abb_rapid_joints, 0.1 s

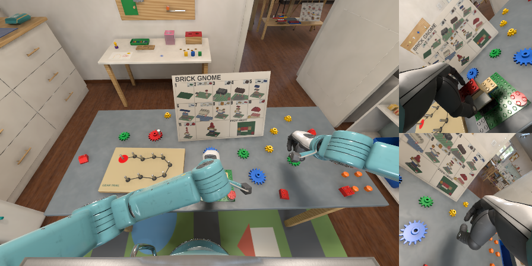R joints 50 74 -70 127 29 -64 75, 429 -321 143, 0 0 -100, 99 -15 0, 3, tips 18 34 106, 18 60 107, 6 44 74. L joints 34 3 -69 111 -8 -104 66, 372 -40 117, 0 0 -100, -100 1 0, 20, tips 17 -22 106, 17 -70 108, 6 -45 62. Torso joints 321. Base. Head 0 52. Camera 139 0 630, 62 0 -78, 0 -100 0
T_ROB_R: MoveAbsJ [50.4,73.9,-69.8,127.4,29.0,-64.1,74.7], vmax, fine, tool0;
T_ROB_R: g_MoveTo 2.7;
T_ROB_R: Set_thumb [17.7,34.0,106.2];
T_ROB_R: Set_index [18.5,59.8,107.4];
T_ROB_R: Set_middle [5.8,43.8,74.3];
T_ROB_L: MoveAbsJ [33.8,3.4,-69.0,111.2,-8.2,-104.1,66.3], vmax, fine, tool0;
T_ROB_L: g_MoveTo 20.0;
T_ROB_L: Set_thumb [16.8,-22.4,106.5];
T_ROB_L: Set_index [17.4,-69.9,108.0];
T_ROB_L: Set_middle [6.3,-44.9,62.2];
Set_torso [320.7];
Set_base [0.0,0.0,0.0];
Set_head [0.0,51.6];

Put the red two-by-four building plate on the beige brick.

T_ROB_R: g_MoveTo 2.4;
T_ROB_R: Set_thumb [17.8,34.1,106.2];
T_ROB_R: Set_index [18.4,59.6,107.4];
T_ROB_R: Set_middle [5.7,43.9,74.6];
T_ROB_L: MoveAbsJ [34.2,3.0,-68.6,112.1,-8.0,-105.5,65.7], vmax, fine, tool0;
T_ROB_L: g_MoveTo 22.8;
T_ROB_L: Set_thumb [16.3,-22.0,106.5];
T_ROB_L: Set_index [16.9,-70.4,108.0];
T_ROB_L: Set_middle [6.3,-43.9,70.7];
Set_base [0.3,0.0,0.0];
